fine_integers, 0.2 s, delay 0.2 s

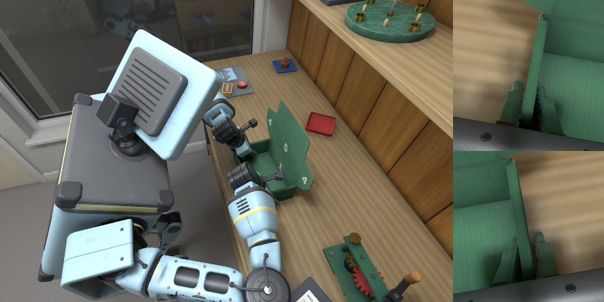R 534 -111 24, 54 -6 -84, 5 -99 10, 18. L 534 116 26, 54 10 -83, 2 -99 -11, 18. Base. Camera 294 -489 816, 13 62 -77, 97 -26 -4
53424,-11109,2379,29352,1127,8582,1800,53362,11629,2621,-29074,249,-8624,1785,0,0,0

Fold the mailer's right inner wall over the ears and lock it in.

53665,-11064,2250,29346,1121,8592,1800,53570,11711,2420,-29074,250,-8623,1777,-13,6,7
